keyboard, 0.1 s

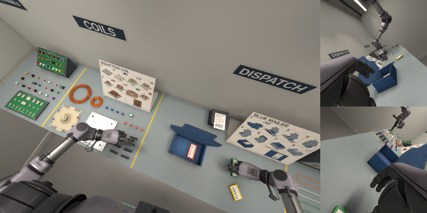R 462 834 -89, 1 100 9, -96 -1 29, 55, tips 15 12 124, 24 82 125, 5 82 125, -11 40 66, -27 37 59. L -210 765 67, 56 83 -7, -82 56 9, 96, tips 15 12 123, 26 -105 124, 5 -106 125, -11 -40 66, -27 -37 60. Base. Camera 1788, 0 93 36, 100 0 0

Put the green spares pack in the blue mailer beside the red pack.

R> d8 f3 s2 q1 z2
